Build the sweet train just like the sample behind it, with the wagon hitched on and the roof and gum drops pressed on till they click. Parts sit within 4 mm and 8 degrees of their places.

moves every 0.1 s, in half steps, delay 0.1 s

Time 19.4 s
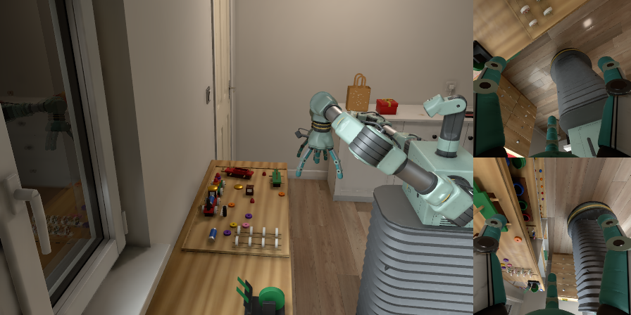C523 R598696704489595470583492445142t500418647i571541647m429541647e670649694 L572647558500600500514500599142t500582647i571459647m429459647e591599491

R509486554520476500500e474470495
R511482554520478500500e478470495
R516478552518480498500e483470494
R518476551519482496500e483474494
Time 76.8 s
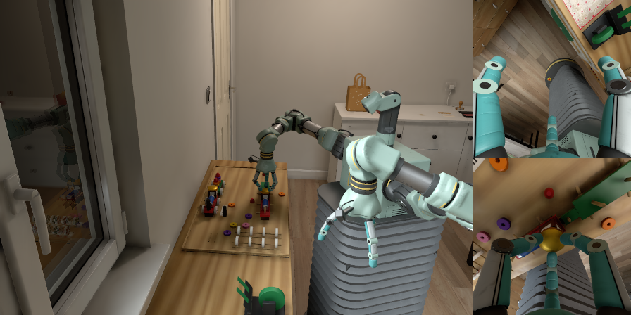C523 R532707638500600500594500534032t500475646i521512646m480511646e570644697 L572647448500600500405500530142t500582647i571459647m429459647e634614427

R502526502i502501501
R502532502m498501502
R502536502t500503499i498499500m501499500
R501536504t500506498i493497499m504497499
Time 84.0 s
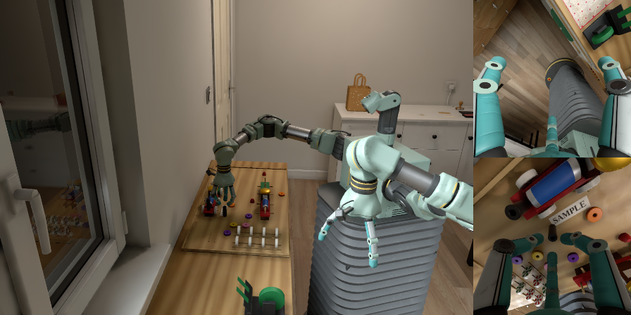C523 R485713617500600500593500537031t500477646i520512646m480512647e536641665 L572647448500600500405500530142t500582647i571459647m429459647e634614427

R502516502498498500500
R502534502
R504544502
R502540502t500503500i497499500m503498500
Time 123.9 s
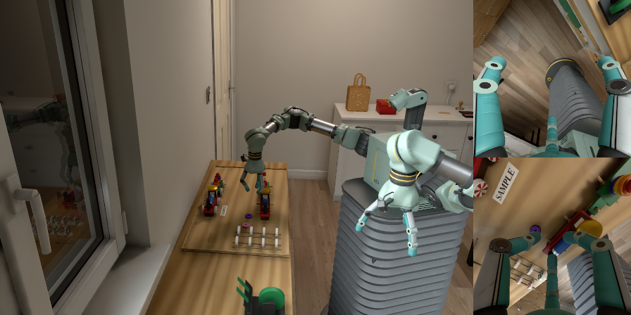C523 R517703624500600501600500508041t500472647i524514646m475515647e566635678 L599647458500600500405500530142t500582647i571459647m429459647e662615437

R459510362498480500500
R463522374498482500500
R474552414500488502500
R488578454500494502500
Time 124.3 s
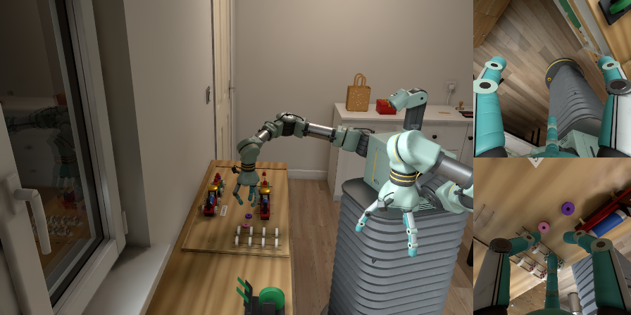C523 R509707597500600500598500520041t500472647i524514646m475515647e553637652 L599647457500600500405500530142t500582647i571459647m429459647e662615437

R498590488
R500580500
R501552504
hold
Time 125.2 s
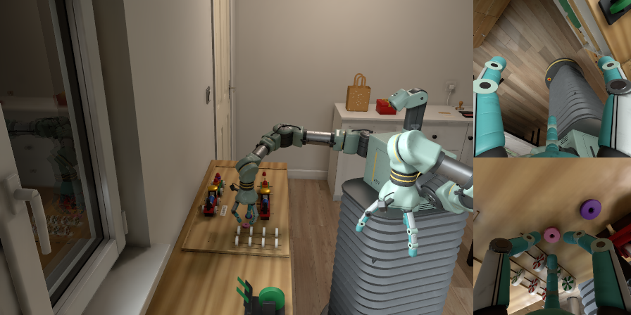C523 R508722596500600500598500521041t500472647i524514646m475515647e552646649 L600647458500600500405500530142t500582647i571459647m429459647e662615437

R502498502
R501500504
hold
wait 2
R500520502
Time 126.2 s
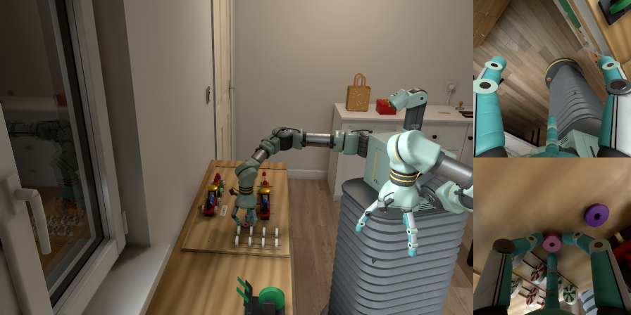C523 R508729596500600500598500521033t500477647i522513647m479512647e551650649 L599647458500600500405500530142t500582647i571459647m429459647e662615437

Rt500501500i498499500m502499500
R502496502t500504498i495497498m505497498
R502492502t500508496i490494495m510494495
R502468502t500511495i486492493m514492493
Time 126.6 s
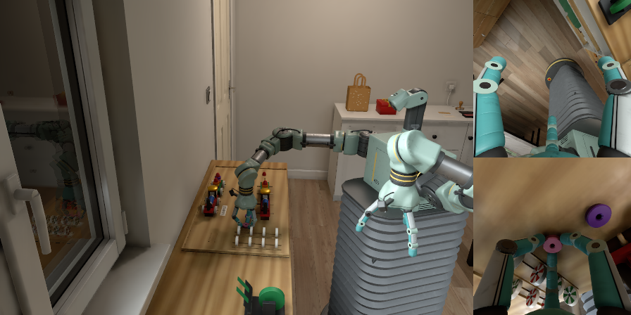C523 R508729596500600499598500521028t500479646i519511647m480511646e552651649 L600647458500600500405500530142t500582647i571459647m429459647e662615437

R502438502
R502408502m512493494
R503396504
R509394521
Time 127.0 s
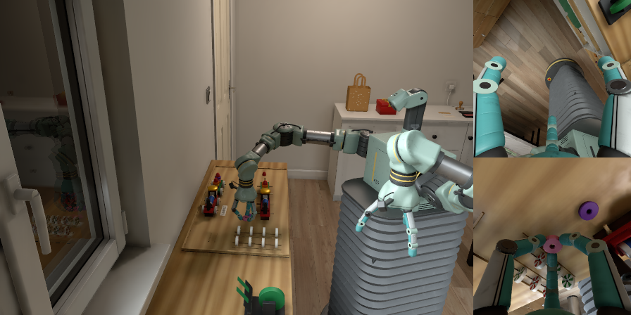C523 R508715596500600499598500521026t500480646i519511646m481511646e552642650 L600647458500600500405500530142t500582647i571459647m429459647e662615437

R516406546
R528438584500502500500
R538470616
R543492636
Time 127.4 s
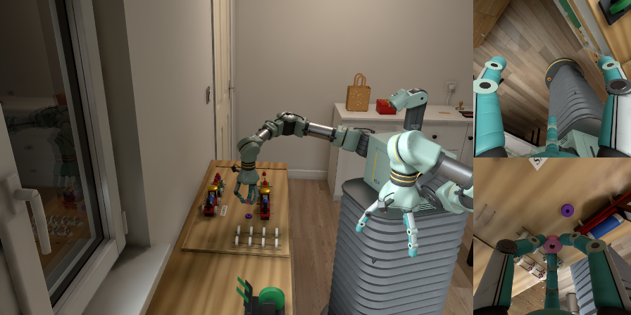C523 R511703606500600499598501520026t500480646i519511646m481511646e555635658 L600647457500600500405500530142t500582647i571459647m429459647e662615437

R547496641
R547498641500502498500
R547496639
R547498639
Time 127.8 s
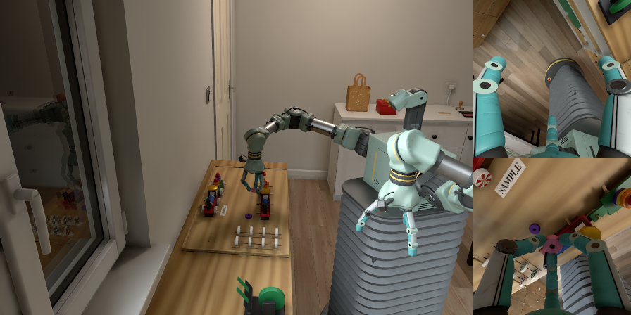C523 R519703631500600499598500519026t500480646i519511646m481511646e567635679 L600647458500600500405500530142t500582647i571459647m429459647e662615437

R547496639
R547498639502502500500
R545496639
R545498637
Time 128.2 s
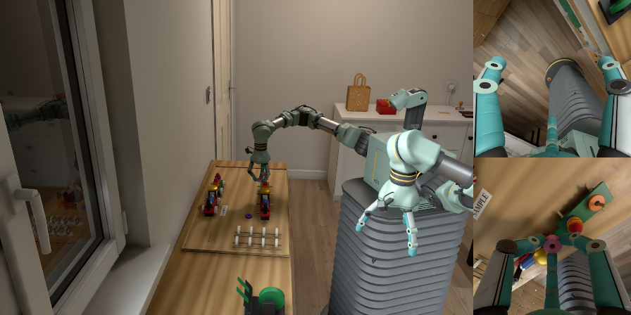C523 R527703656500600499598500518026t500480646i519511646m481511646e582638696 L600647458500600500405500530142t500582647i571459647m429459647e662615437

R544502628
R533522593500502498500
R520540553
R508536519
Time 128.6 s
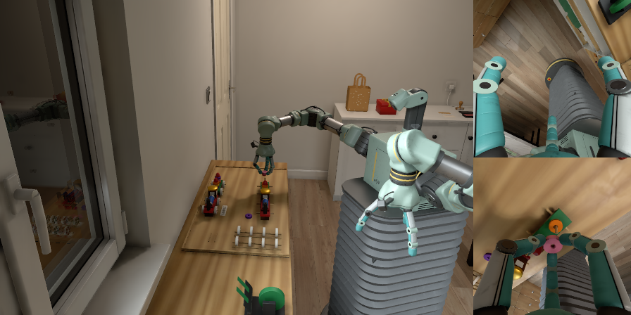C523 R534706677500600499598500518026t500480646i519511646m481511646e598644707 L600647458500600500405500530142t500582647i571459647m429459647e661615437

R503518504
hold
hold
hold
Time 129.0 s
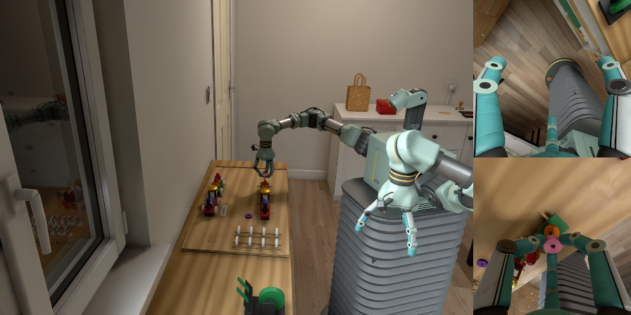C523 R534709678501600500598499517026t500480646i519511646m481511646e598644708 L599647458500600500405500530142t500582647i571459647m429459647e661615437

hold
hold
R500496498
R500494496
hold
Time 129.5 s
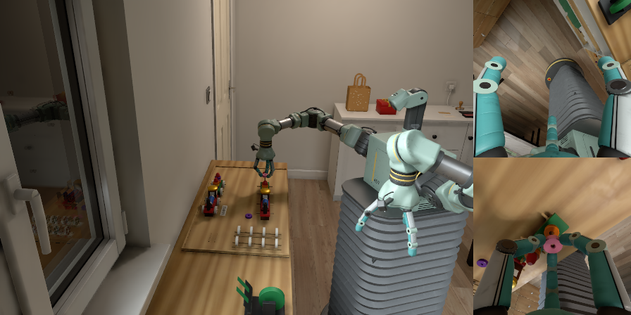C523 R534709678501600500598500517026t500480646i519511646m481511646e598644708 L599647458500600500405500530142t500582647i571459647m429459647e661615437

R502496498
hold
Rm511492495
hold
R502504500
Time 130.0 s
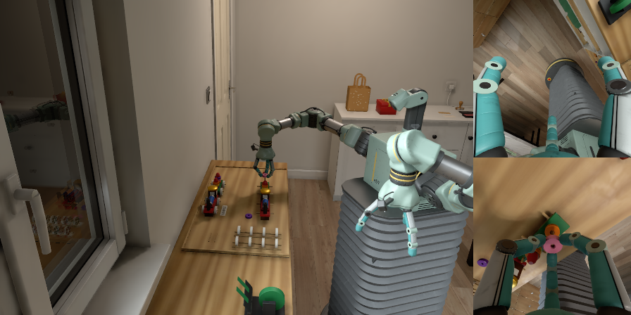C523 R534708677501600500598500517026t500480646i519511646m481510646e598644708 L599647458500600500405500530142t500582647i571459647m429459647e661615437

R500512502e498494498
R500518502
R500522500
R502530500
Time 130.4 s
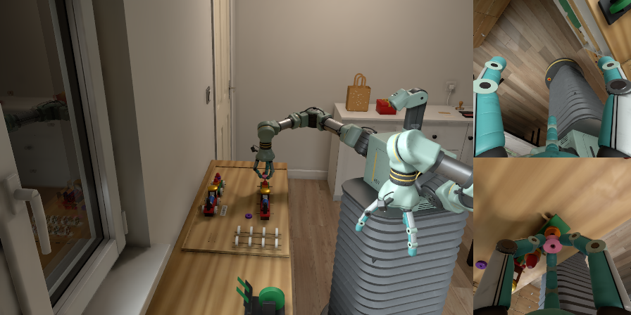C523 R534711678501600500598500517026t500480646i518511646m481510646e597644707 L599647458500600500405500530142t500582647i571459647m429459647e661615437

R502536500t500507497i491494496m510495496
R502528500t500502499i497498499m503498499
R502516500t500499500i501500500m499500500
Rt500498500i502501500m498501500
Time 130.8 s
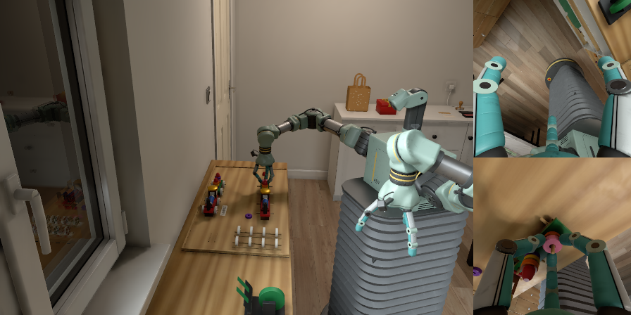C523 R534717678501600500598499517027t500479646i519511646m480511646e597645707 L599647458500600500405500530142t500582647i571459647m429459647e661615437

Rt500497500i503502500m497501500
Rt500496500i503502500m497502500
Rt500494500i504502500m496503500
Ri503502500
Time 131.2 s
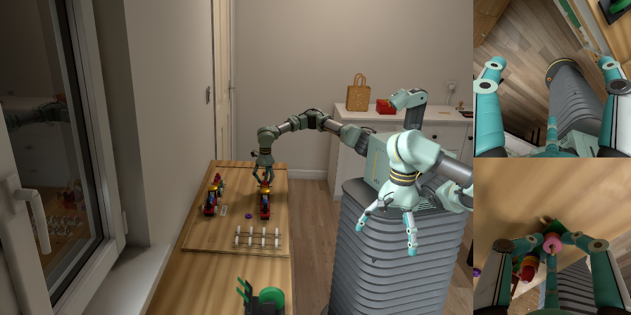C523 R534718678501600500598500517036t500474646i523513646m476513646e597645707 L599647458500600500405500530142t500582647i571459647m429459647e661615437

R502492498
R502468498
R502442496i501500500
R496420481500498502500
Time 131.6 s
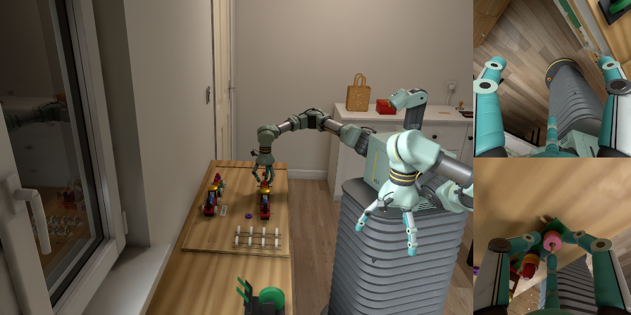C523 R534715678501600500598500517041t500472646i524514646m475514646e597645707 L599647458500600500405500530142t500582647i571459647m429459647e661615437

R489418458
R475440422
R463470391
R456494372500498500500
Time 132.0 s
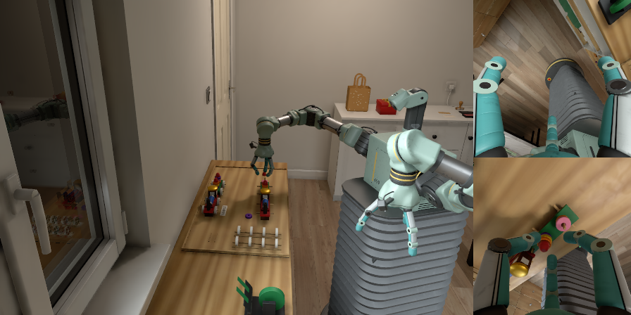C523 R530702666500600500598500518042t500472646i525514646m475514646e590640703 L600647458500600500405500530142t500582647i571459647m429459647e661615437

R454500365500498500500e407472422
R456500366500498500500
R456498366
R458500366500498502500
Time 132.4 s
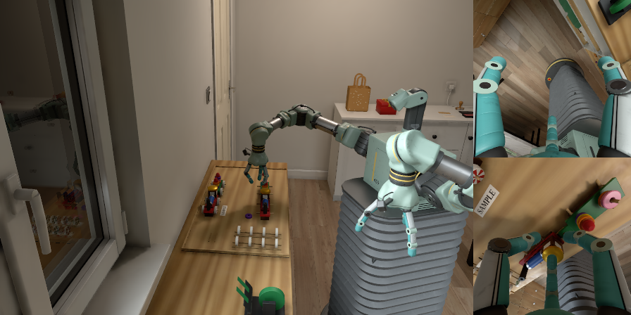C523 R522703645500600500598500519042t500472646i525514646m475514646e578636692 L599647458500600500405500530142t500582647i571459647m429459647e661615437

R458502368
R461514378500498502500
R465530395
R476558431
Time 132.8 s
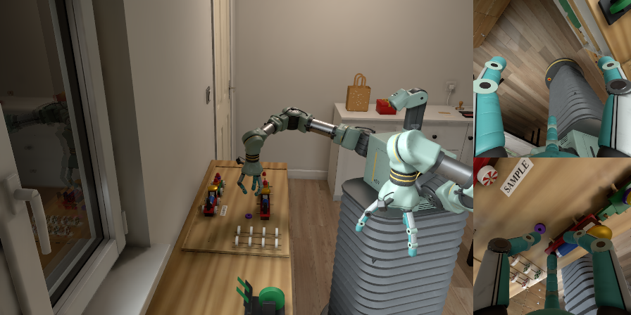C523 R514705621500600501598500520042t500472646i525514646m475514646e564635675 L599647458500600500405500530142t500582647i571459647m429459647e662615437

R490578467
R499586494
R502574502
R501546504
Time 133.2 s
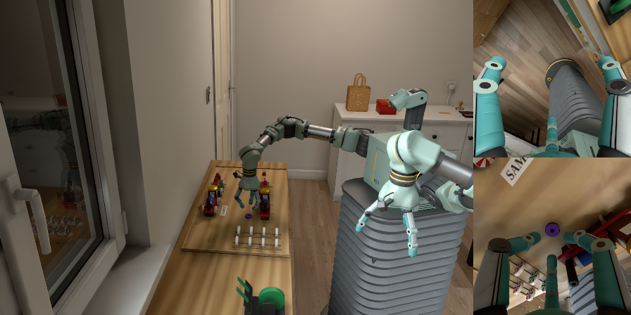C523 R512718615500600501598500520042t500472646i525514646m475514646e558642666 L600647458500600500405500530142t500582647i571459647m429459647e662615437

R502520502
hold
R502498500
hold
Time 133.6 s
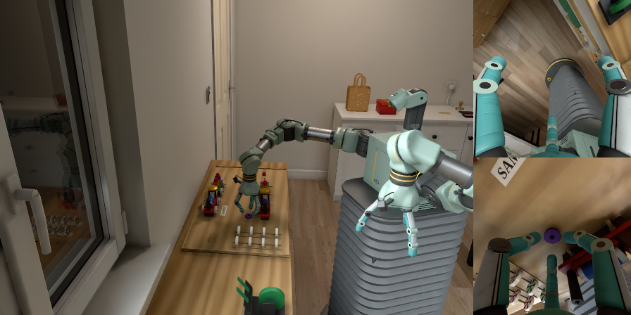C523 R512723615499600500598501520042t500472646i525514646m475514646e558646666 L600647458500600500405500530142t500582647i571459647m429459647e662615437

R502502502
R502520502498498500500
R500538504498498498500t500503500i497498500m503499500
R500536504t500504500i496498500m504498500
R500520502
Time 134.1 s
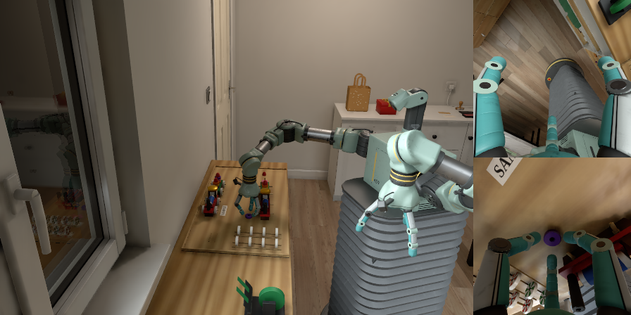C523 R512726615500600500598500521041t500472646i525514646m475514646e558648666 L600647458500600500405500530142t500582647i571459647m429459647e662615437

Rt500504500i496498500m504498500
Rt500504500i496498500m504498500
Ri496498500m504498500
R502492500t500501500i498499499m502499499
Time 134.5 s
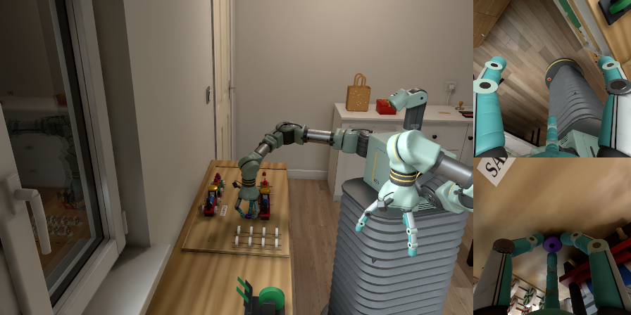C523 R512729615500600500598500521031t500477646i520511647m479512646e557649665 L599647458500600500405500530142t500582647i571459647m429459647e662615437

R502468502t500504498i493496496m507496496
R502436502t500509496i488493494m512493494
R503406504i488493494m513493494
R507392511m512494495
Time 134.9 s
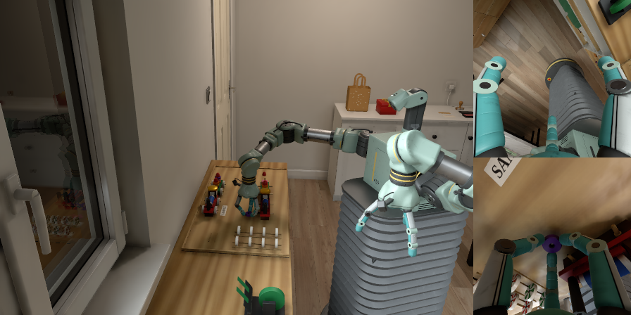C523 R512722615500600500598500521027t500478646i518510646m481510646e558644666 L599647458500600500405500530142t500582647i571459647m429459647e662615437

R514394536
R524410565500502500500
R537442603t500509496
R547472627
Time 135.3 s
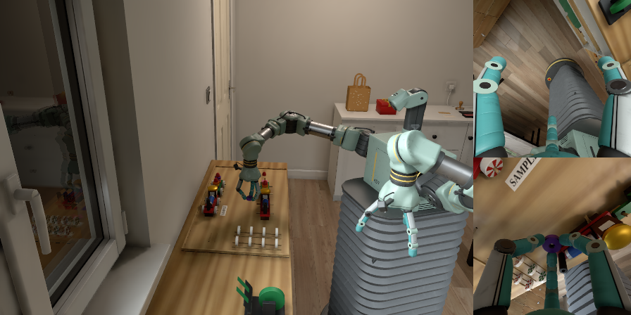C523 R513706620500600500598500521027t500478646i518510646m481510646e562637672 L600647458500600500405500530142t500582647i571459647m429459647e662615437

R551490641500502500500e576498598
R553496644
R553496644
R553496642502502498500
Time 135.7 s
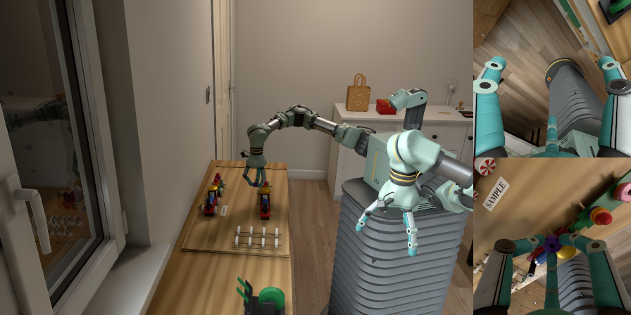C523 R522703644499600499598501520027t500479645i518511646m481511646e576635690 L600647458500600500405500530142t500582647i571459647m429459647e662615437

R551496641
R548502633
R538522601500502500500
R524540563
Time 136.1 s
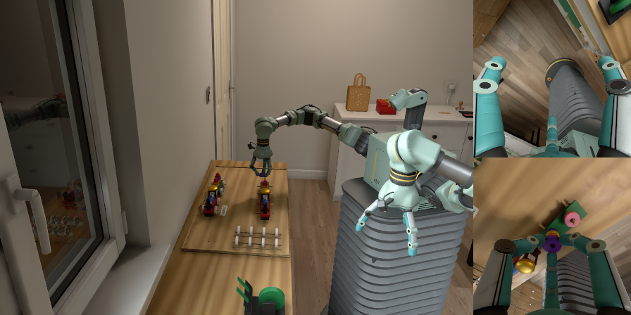C523 R531703670500600500598500519027t500479645i518511646m481511646e592640704 L600647458500600500405500530142t500582647i571459647m429459647e662615437

R512536530
hold
hold
hold
